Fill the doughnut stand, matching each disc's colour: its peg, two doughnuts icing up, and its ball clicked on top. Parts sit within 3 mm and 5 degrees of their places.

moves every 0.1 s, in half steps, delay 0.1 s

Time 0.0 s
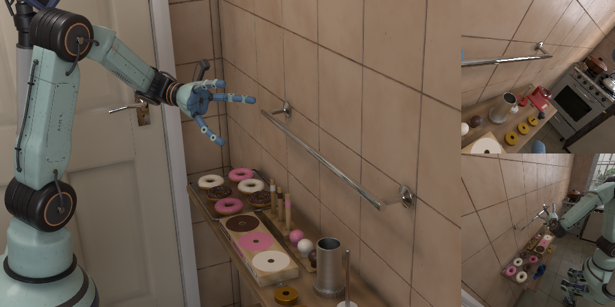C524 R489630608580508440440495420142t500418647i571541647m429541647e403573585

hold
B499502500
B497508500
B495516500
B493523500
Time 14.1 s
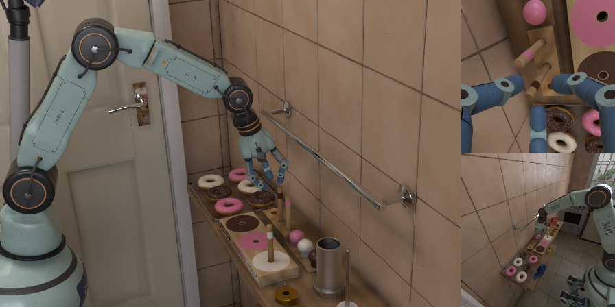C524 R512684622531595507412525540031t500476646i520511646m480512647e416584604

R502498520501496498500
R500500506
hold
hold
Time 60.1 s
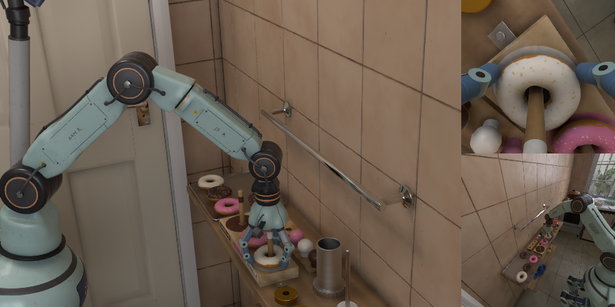C524 R507716580500600500435500576079t500453646i541523646m458523646e437601591

Rt500497500i503502500m497501500
Rt500494500i505502500m495502500
Rt500494500i505503500m495503500
Rm497502500
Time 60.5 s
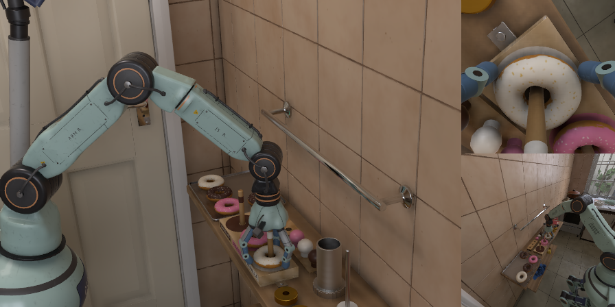C524 R507716580500600500435500576087t500449646i544525646m455525646e437601591

hold
Rm500501500
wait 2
R500476500t500499500i501501500m498501500
R500448500
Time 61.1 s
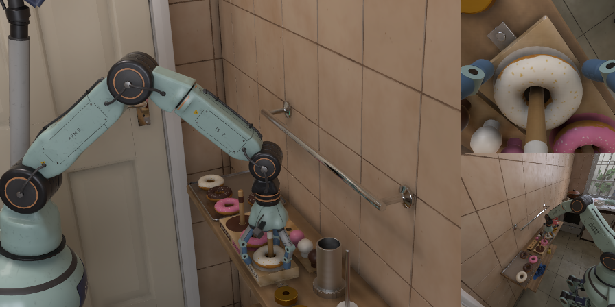C524 R507715580500600500435500576092t500446646i547527646m453527646e437601591

R499420502
R496404507
R490406526
R483424551
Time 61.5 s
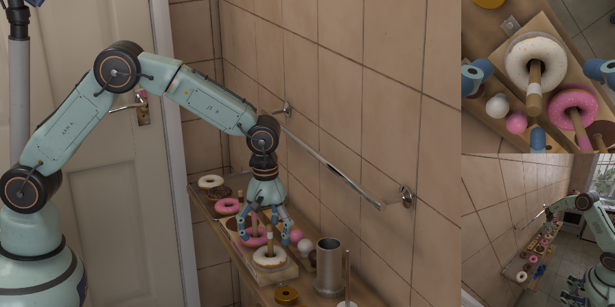C524 R507697581501600500435500576094t500445646i548527646m452528646e430595591

R476454576499504502500
R470480593
R467494603500504500500
R465500602500504500500
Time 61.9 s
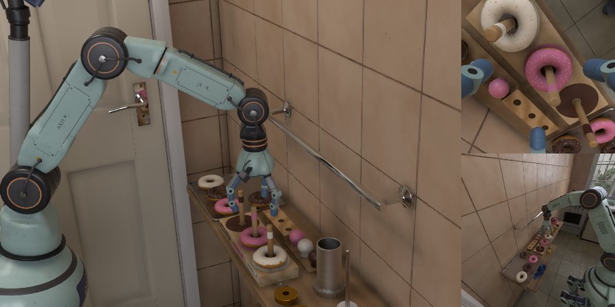C524 R501688599500600500436501577095t500445646i548528646m452528646e423588598

R466502600502504501500
R468502601502504501500
R468500601502504501500
R467500603
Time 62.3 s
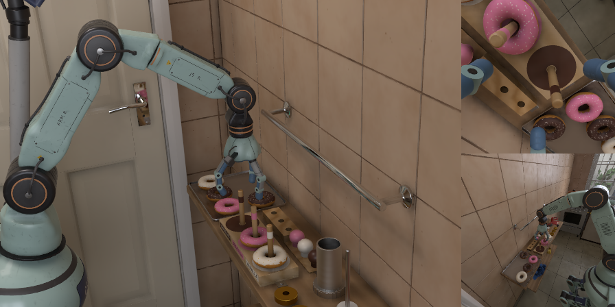C524 R494688622500600500439501579095t500445646i548528646m452528646e418585605

R467500603500504500500
R467502603
R468510601502504501500
R471524591502504501500
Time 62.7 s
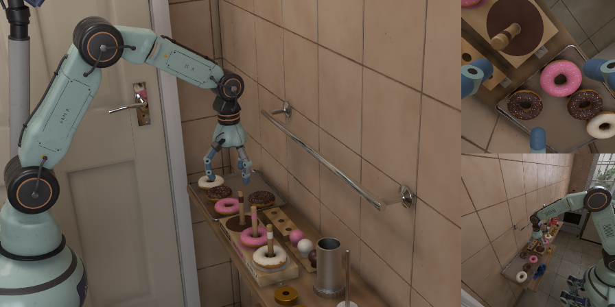C524 R486689645500600499441501581095t500445646i548528646m452528646e415585612

R477552570
R486574544
R493570521
R498552508
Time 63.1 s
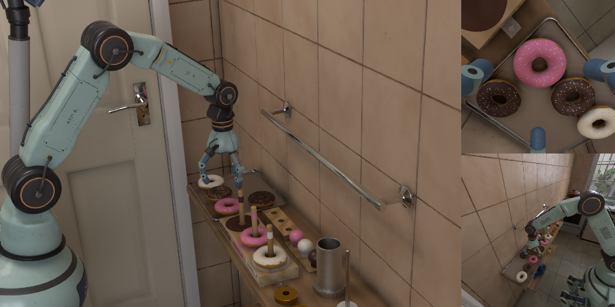C524 R482701658500600499442500581095t500445646i548528646m452528646e419589619

R500526500
hold
hold
hold
R499522502
